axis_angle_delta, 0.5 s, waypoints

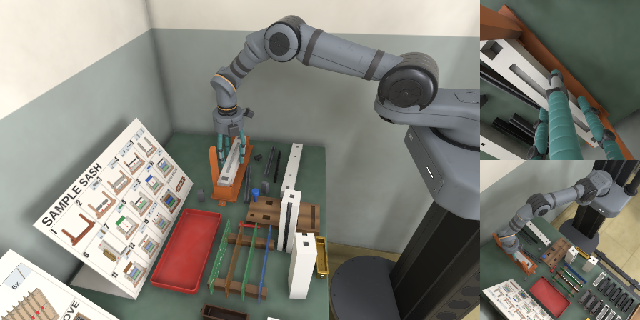R 654 -181 817, 0 -1 -100, 100 -7 0, 65. Base. Camera 478 600 1468, 14 -76 -64, -99 -15 -3

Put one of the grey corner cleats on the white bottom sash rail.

position: -0.1 0.0 2.5; rotation: 0.77 0.33 -0.55 0.2; gripper: 6.9
base: 0.0 0.0 0.0
